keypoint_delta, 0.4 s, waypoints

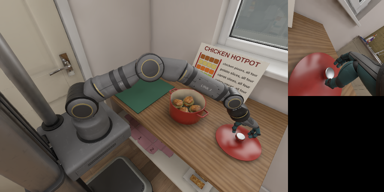R 400 558 364, 0 100 0, 95 0 -31, 47, tips 13 9 104, 18 69 105, 3 69 105. Base. Camera 625, -3 67 74, 100 4 0

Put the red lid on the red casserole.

R499535497497500501505500499t499500500i500499500m500500500 B500500500
